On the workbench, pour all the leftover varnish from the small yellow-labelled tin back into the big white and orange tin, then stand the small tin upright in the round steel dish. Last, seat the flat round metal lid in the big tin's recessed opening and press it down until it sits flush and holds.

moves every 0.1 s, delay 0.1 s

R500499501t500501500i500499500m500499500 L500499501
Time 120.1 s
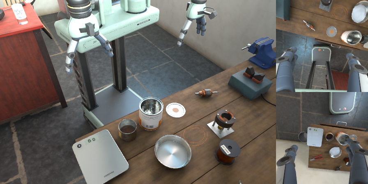C544 R461593382500600500575500566126t500425646i512574647m488574647e457542404 L557605440500600500425500434126t500575645i512426647m488426647e547552461

R502504501500499499500t500505500i500495500m500495500 L505500503500499500500
R505511501500497499500 L511501506500497500500
R510524501499494497500t500504500i500496500m500496500 L523502513500495500500
R516538502499490496500t500503501 L534502519500492500500
R520551502498487494500t500510503i500493502m500493502 L542501526500490500500
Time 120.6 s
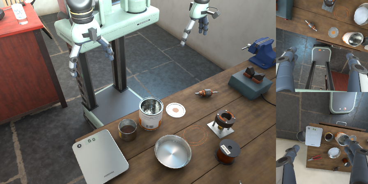C544 R463597382502600500573499568121t500430646i512568647m488568647e457546404 L560606441500600500427500432126t500575645i512426647m488426647e550553463

R522558502498486492500t500503501i500498501m500498501 L545500529500489500500
R523562502498485491500t500508502i500493502m500493502 L545500532500489500500
R523563502498485491500t500498499i500501499m500501499 L543500533500489500500
R522563502497486490500t500503500i500497500m500497500 L537499529500490500500
R521563501496487490500t500495497i500505498m500505498 L529499523500492500500
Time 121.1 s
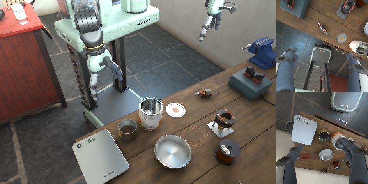C544 R472622382513599499557494582108t500438648i512563649m488563649e459567407 L579606453500600500439500421126t500575645i512426647m488426647e566553472

R520563501494488489500t500495498i500504499m500504499 L518499515
R520564500493488488500 L509499508
R518563500492490488500
R516560500491491488500
R513550500491493490500
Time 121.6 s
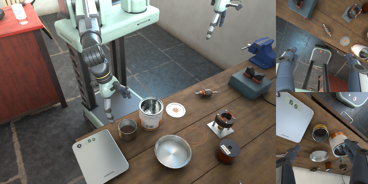C544 R482653381531595493538494592118t500432646i512567647m488567647e458592410 L587606459500600500444500417126t500575645i512426647m488426647e573553478

R509538500492495492500
R505523500
R502511500497499498500
R501503500499500499500
hold
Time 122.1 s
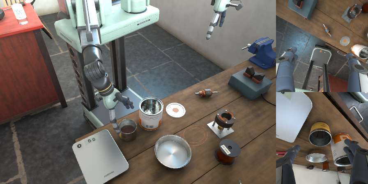C544 R486666381540591487532500595118t500432646i512567647m488567647e456607413 L587606459500600500444500417126t500575645i512426647m488426647e572553477

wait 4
R500498501 L500499501
hold
hold
hold
R502505500t500506500i500496500m500496500
R503513499
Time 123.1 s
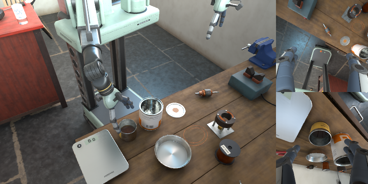C544 R486666381540591487532500595118t500432646i512567647m488567647e456607413 L587606459500600500444500417126t500575645i512426647m488426647e572553478

R504522498t500505500
R505527498t500502500i500497500m500497500
R505528498t500501500i500497500m500497500
R505525498t500502500i500497500m500497500
R505521499t500502500i500497500m500497500
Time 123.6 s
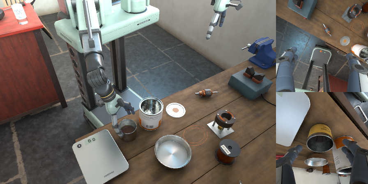C544 R488675380540591487532500595106t500438646i512561647m488561647e458614412 L587606459500600500444500417126t500575645i512426647m488426647e572553478

R504517499t500503500i500497500m500497500
R503511500t500503500i500497500m500497500
R501505500t500503500i500497500m500497500
Rt500503500i500496500m500497500
Rm500496500
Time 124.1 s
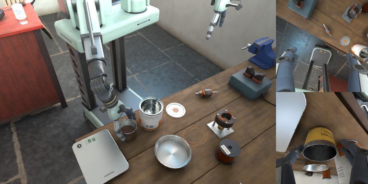C544 R489682380540591487532500595098t500442646i512557647m488557647e459620411 L587606459500600500444500417126t500575645i512426647m488426647e572553478

Rt500497500i500496500
Ri500496500m500496500
Rt500497500m500496500
Ri500496500
Ri500496500m500496500
Ri500496500m500496500
Ri500496500m500496500
Ri500496500m500496500
Ri500496500m500496500
Ri500496500m500496500
Ri500496500m500496500
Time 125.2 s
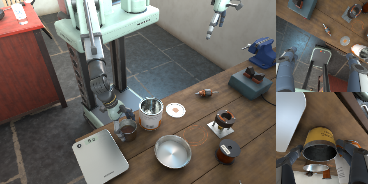C544 R489682380540591487532500595088t500440646i512545647m488545647e459620411 L587606459500600500444500417126t500575645i512426647m488426647e572553478

Ri500495500m500495500
Ri500495500
Ri500495500m500495500
Ri500495500m500495500
Ri500495500m500495500
Ri500495500m500495500
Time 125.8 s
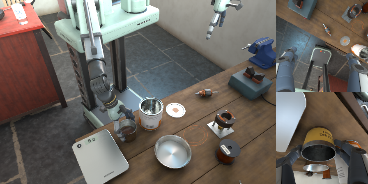C544 R489682380540591487532500595081t500440646i512537647m488538647e459620411 L587606459500600500444500417126t500575645i512426647m488426647e572553478

Ri500495500m500495500
Ri500494500m500495500
Ri500494500m500494500
R500494500t500503500i500499499m500499499
R500487500t500521500i500492498m500492498
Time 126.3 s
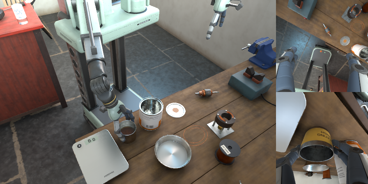C544 R489682380540591487532500595076t500439645i512532647m488532647e459620411 L587606459500600500444500417126t500575645i512426647m488426647e572553478

R500472500t500533498i500484496m500485496
R501458501t500538496i500476494m500477494
R501444502i500474493m500475493
R502436502t500533497m500474493
R502433503
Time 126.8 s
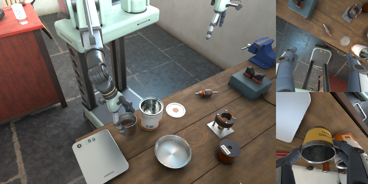C544 R489670380540591487532500595071t500446645i512534647m488534647e459610412 L587606459500600500444500417126t500575645i512426647m488426647e572553478

R503432504
R505432505500499501500
R508432507499498502500
R511440510497496505500
R515452514495493510500
